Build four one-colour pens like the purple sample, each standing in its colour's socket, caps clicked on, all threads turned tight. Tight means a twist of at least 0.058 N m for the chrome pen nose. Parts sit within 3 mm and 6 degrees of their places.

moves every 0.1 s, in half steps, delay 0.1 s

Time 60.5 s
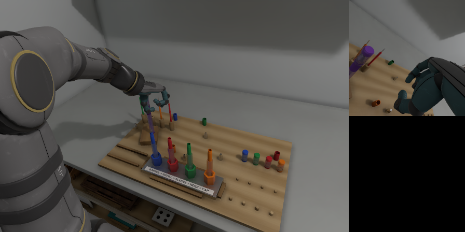C536 R482591386507600501584493553009t514524591i515555592m505536562e458520295

R532528609
R525532586
R518530558503498501500
R511520530
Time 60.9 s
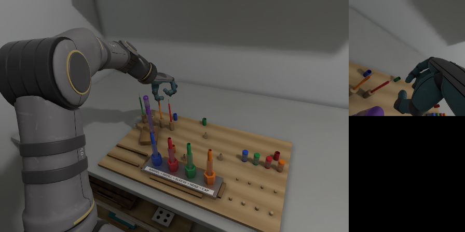C536 R487596406506600501584495553009t514524591i515555592m505536562e459528315

hold
hold
hold
hold
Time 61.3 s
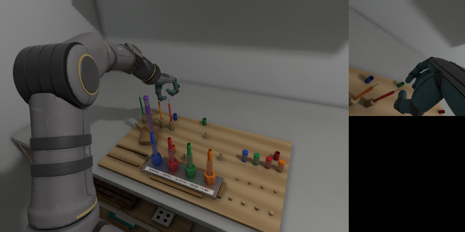C536 R489599410505600502584494554009t514524591i515555592m505536562e459530318

hold
R502516499
R503534501503502501500
R503546501
R503542501
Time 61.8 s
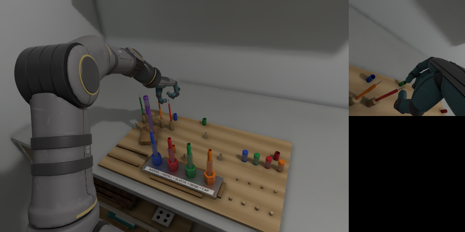C536 R489603411505600503584494553009t514524591i515555592m505536562e459530319

R500526500
hold
R502502499
hold
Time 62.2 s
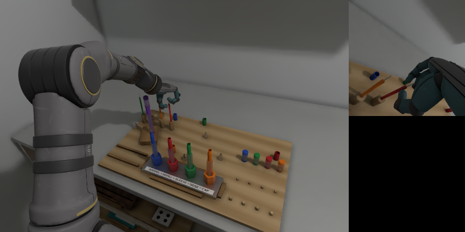C536 R489607411505600504584494553009t514524591i515555592m505536562e459532321

hold
Rt500502500i500496500
R504498498t500505500i500494500
hold
Ri500494500
Ri501494500
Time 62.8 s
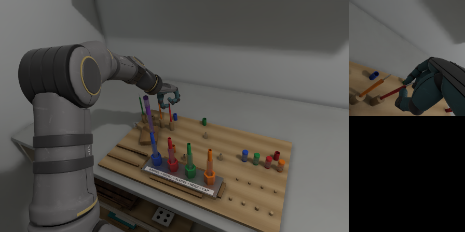C536 R489607410505600504584494553002t515528591i515550592m505536562e459532320

Ri501494500
Rt500502500i501495499
Rt500504500
Rt500501499
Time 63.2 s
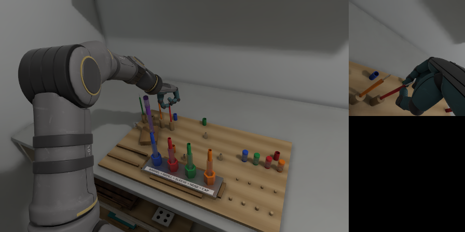C536 R489607410505600504584494553000t514530591i516544592m505536562e459532320

Rt500502498i500497498m500500498
Rm500500497
Rt501503498i501496498
R502492499m500500497
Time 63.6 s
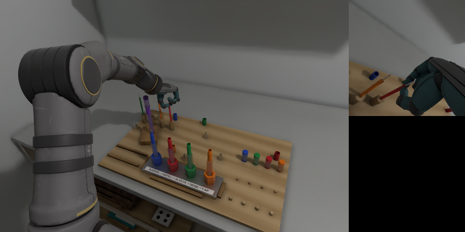C536 R489607410505600504584494553000t514530590i516544592m506536560e459532320

R502484499m500500497
R502476499t500504499
R500474500m500500498
R500476500
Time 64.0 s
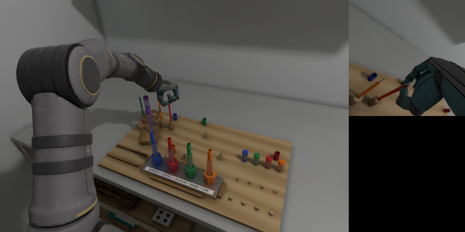C536 R489604410505600504584494553000t514530590i517543592m506536557e459531319

R500482500m500501499
R502488499t501504498i500496498m500501499
hold
Rm500500499
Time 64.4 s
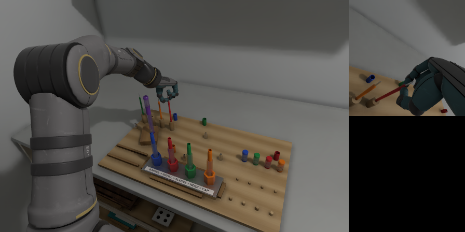C536 R489601410505600504584494553000t514530591i516543592m506537556e459530319

hold
hold
R501510502i501497498
R501520502t500503499i500498499m500500501
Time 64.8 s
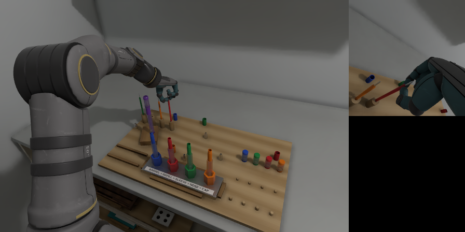C536 R489601410505600504584494553000t515530590i516543592m506537555e459530318

R501526502
R502524499m500500502
R502520499
R502516499
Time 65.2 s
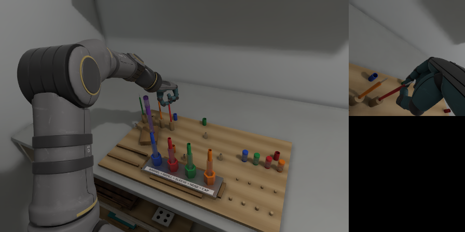C536 R489606411505600504584494553000t515530591i516544592m506537556e459531320

hold
hold
R502500499
hold
hold
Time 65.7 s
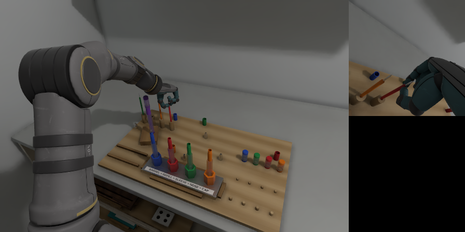C536 R489608411505600504584494553000t514530591i516544592m506537557e459532321

Rt500501499i500499499
Rt501500500i500499500
Rt500499500i500501500
Rt500498500i500502500
Rt500497500i500503500
Rt500497500i500503500
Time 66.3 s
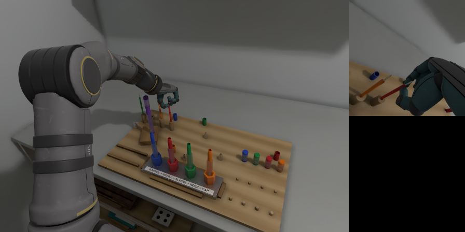C536 R489608411505600504584494553000t515529591i516545592m506537557e458532321

Rt500493500i499510500m500500502
Rt500495500m500499504
Rt500498500
Rm500500503
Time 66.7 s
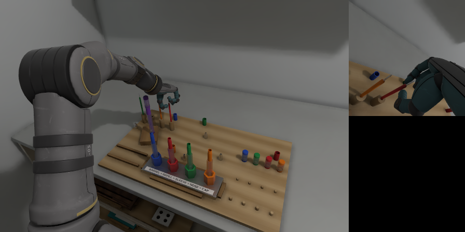C536 R489608411505600504584494553009t515523590i515553592m506537559e458532321

Ri500500499m500500502
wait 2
R503500501
R504500503
hold
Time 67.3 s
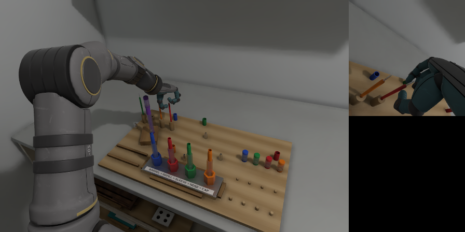C536 R489608411505600504584494553009t515524591i515555591m506536562e459532321

R503498501
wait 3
R504500500t500505500i500496500
hold
Rt500504500i500496500
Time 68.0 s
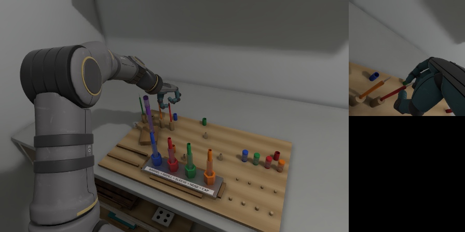C536 R489608411505600504584494553008t515524591i515554591m506536562e459532321

Rt500502500i500495500
Rt500497500
Ri501495501
Ri501495500
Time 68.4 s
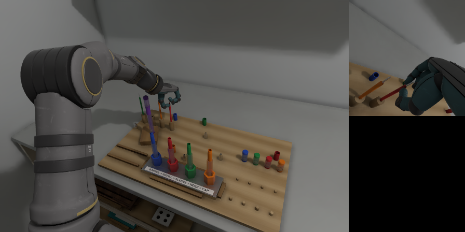C536 R489608411505600504584494553003t514527591i515548592m506536562e459532321

Ri501495500
Rt500502499i500499499
Rt500506498i500498498m500500498
Rt500505500i500499500m500500501
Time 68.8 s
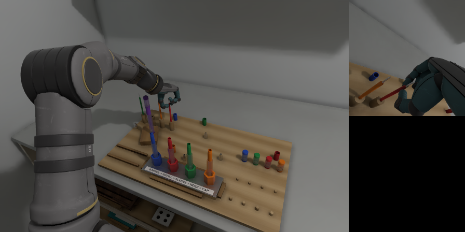C536 R489608411505600504584494553002t514525591i516544592m506536562e459532321

R502498499t500505500
R502490499t501500500m500500501
R502484499t501502499i501498498m500500498
R502478499
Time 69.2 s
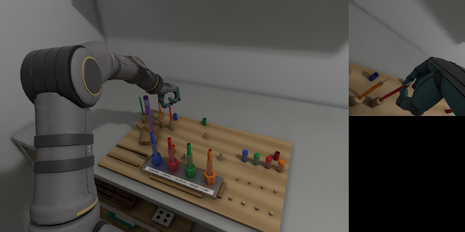C536 R489607411505600503584494553000t514529591i516544592m506536562e459532321

R502476499t500504498i500496497m500500497
R500476500m500500497
R500480500t500504499i500496499
Rm500500497
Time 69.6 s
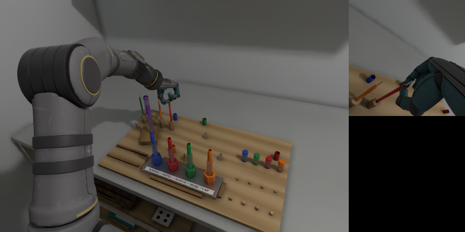C536 R489603411505600503584494553000t515530589i516542590m506536559e459531319

Rt500503499m500500497
Rt500504499i500498499
hold
Rm500501499
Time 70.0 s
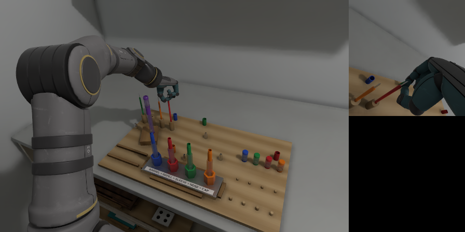C536 R489602411505600504584494553000t514532590i516541591m506536556e459531319

hold
Rm500501499
Rt501503499
R502504499
R502514499
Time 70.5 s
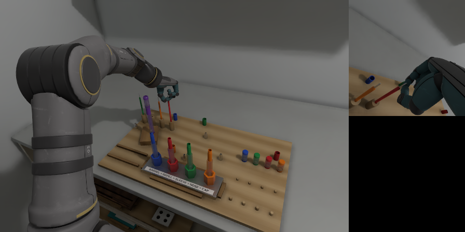C536 R489602411505600504584494553000t514532590i516541591m506537555e459531319

R502522499t500502500i500499500m500500501
R500524500
R500522500i500499499m500499502
R500518500t501502499i501497498
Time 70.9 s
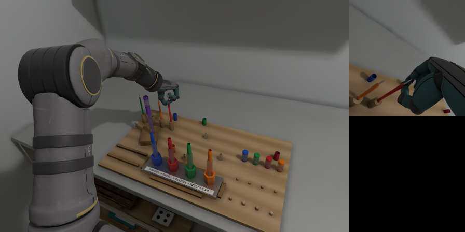C536 R489605411505600504584494553000t514533590i516541591m506537555e459531320

R503512501
Rt501503499i501496498m499500500
Rm500501499
R500500500m500501498
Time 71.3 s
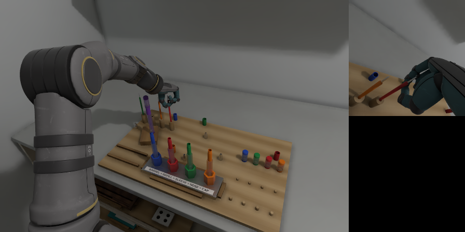C536 R490607411505600504584494553000t514533590i517541591m505537556e459532321

Ri500496498
hold
Rt501502499i499498498
Rt501497500i499504500m500499504
Rt501492501i498511500m500499506
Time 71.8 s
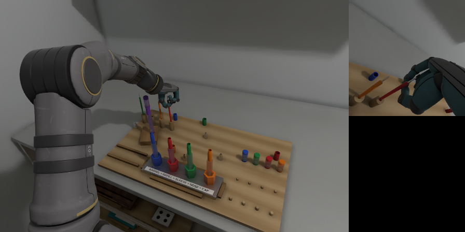C536 R489607411505600504584494553000t513533590i517541591m506537555e459532321

Rt501491502i498514501
Rt501490502m499500505
Rt502493501
Rt501498499
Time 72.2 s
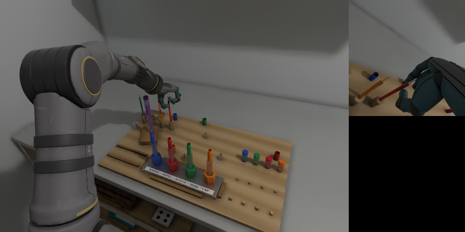C536 R489607411505600504584494553007t514525591i515553592m506536561e459532321

hold
Rt500502499
hold
hold
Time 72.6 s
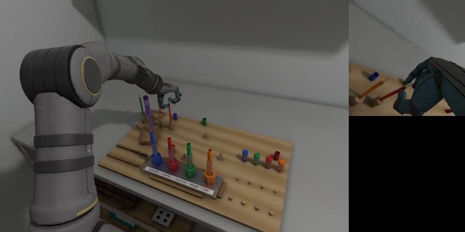C536 R489607411505600504584494553010t515523591i514555592m505536562e459532321

hold
hold
Rt500501500i501497500
Rt500504500i501495500
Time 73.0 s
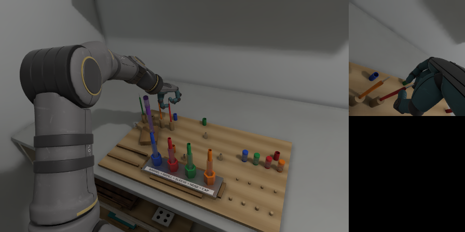C536 R489607411505600504584494553009t515524590i514555592m505536562e459532321

R504500500i501495500
Ri500495500
Rt500502500i500495500
Ri500495500
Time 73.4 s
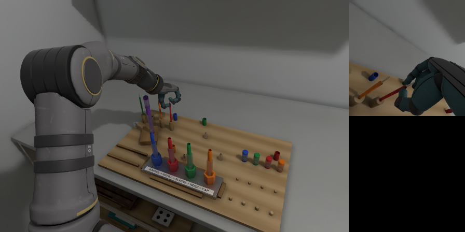C536 R490608411505600504584494553004t515527591i515550592m505536562e459532321

Rt500497500i501494500
Ri501494499
Rt500501499i500498498m500500499
Rt500506498i500497497m500500497
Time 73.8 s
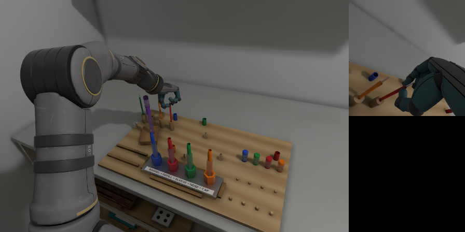C536 R490608411505600504584494553002t515526591i516544592m505536562e459532321

hold
R500498500m500500497
R500492500m500500497
R502484499
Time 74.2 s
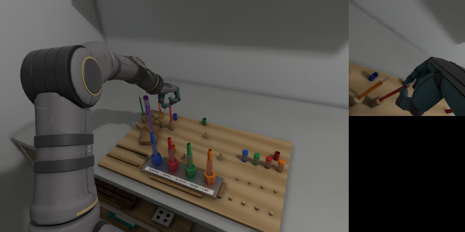C536 R490608411505600504584494553000t515529590i516543591m505536559e459532321

R502476499i500497499m500500497
R502474499
R502476499m500500498
R502482499
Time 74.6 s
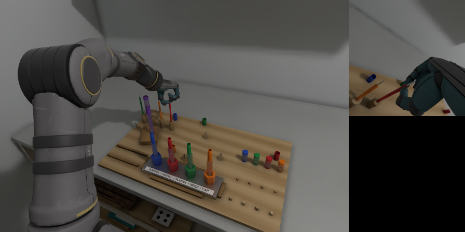C536 R490604411505600504584494553000t515529590i516543591m505537556e459531320

R500488500t501504499m500501498
hold
hold
hold
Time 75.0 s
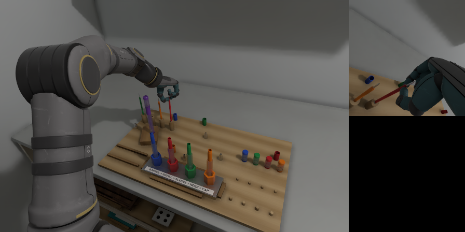C536 R490601411505600504584494553000t515529590i516543591m505537554e459531319

hold
hold
R502480499
R504462498
R502454490500502500500
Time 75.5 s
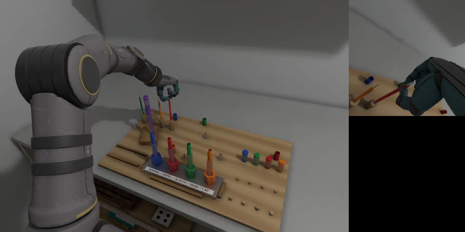C536 R490599411505600504584494553000t515529590i516543591m505538554e459530319

R503456479500504500500
R503454456500508500500
R503450434500510500500
R502446414500512500500
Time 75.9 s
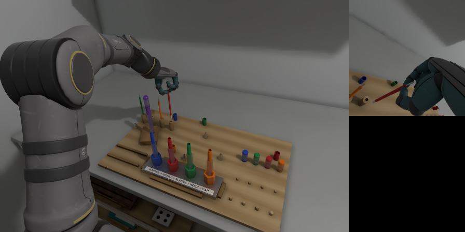C536 R490591406505600504586494550000t515529590i516543591m505538554e459527314

R502446405499514498500
R504448400499516498500
R504450397499516498500
R504452395499516498500
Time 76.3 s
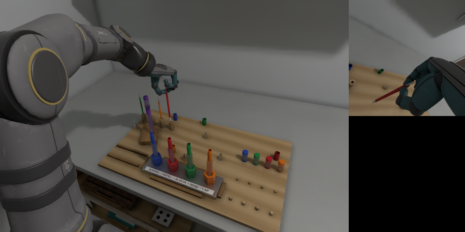C536 R490580386507600504591492541000t515529590i516543591m505538554e458519294

R504456395497514499500
R503462398498514501500
R502468405498514501500
R503480425498512501500
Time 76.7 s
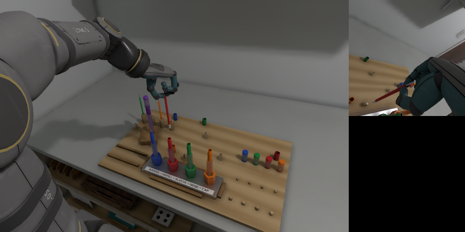C536 R490572366507600503594492533000t515529590i516543591m505538554e459518276

R503492447497508499500
R502500472
R501502488
hold
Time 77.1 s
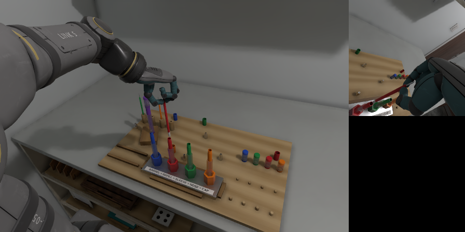C536 R490571359508600502595492530000t515529590i516543591m505538554e458519270

hold
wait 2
R503502501502502504500
R504504500504502507500
R504504500
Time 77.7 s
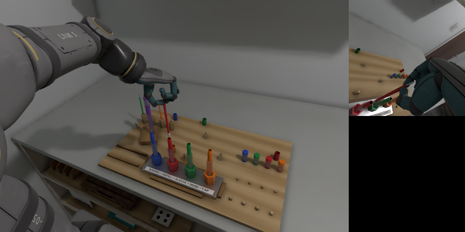C536 R490572359507600502595492530000t515529590i516543591m505538554e458519270

R503504501
R503504501
R503506501
hold
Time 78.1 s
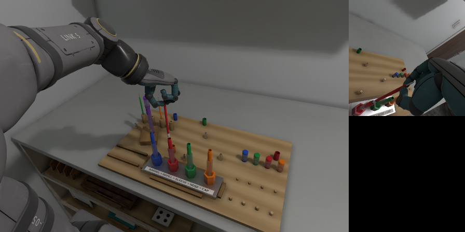C536 R490573359505600504596494529000t515529590i516543591m505538554e459519269

R501504502
R501504502
R501506502
hold
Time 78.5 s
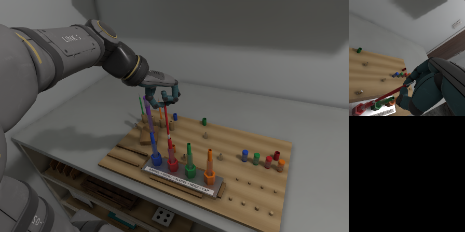C536 R490574359505600503596494529000t515529590i516543591m505538554e459519270

hold
hold
R502518499
R502538499
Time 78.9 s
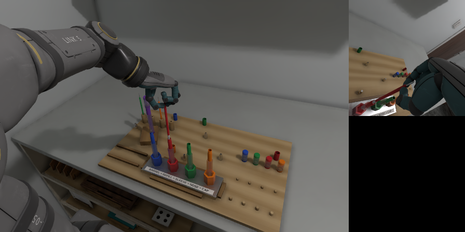C536 R490574359505600503596494529000t515529590i516543591m505538554e458519270

R502556499
R502560499
R502562499
R503562501
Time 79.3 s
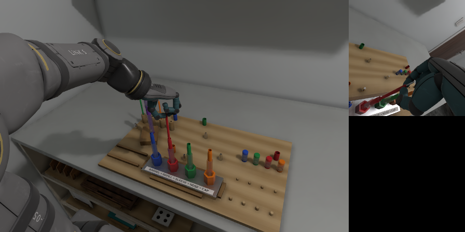C536 R490583359505600503596494529000t515529590i516543591m505538554e458519271

R501564502
R501560502
R502552499
R502542499
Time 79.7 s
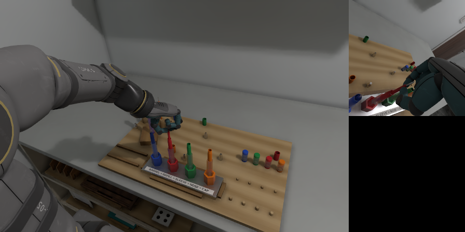C536 R490595359505600503596494529000t515530590i516543591m505538554e458518276

R502524499
hold
hold
hold
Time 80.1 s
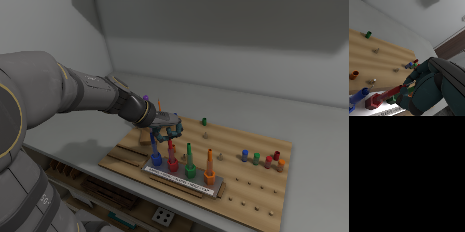C536 R490600359505600503596494529000t515530590i516543591m505538554e458518278

hold
R501500502
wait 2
Rt500502499i500498499
Rt501500500i500499500
Rt500499500i500501500
Rt500498500i500502500
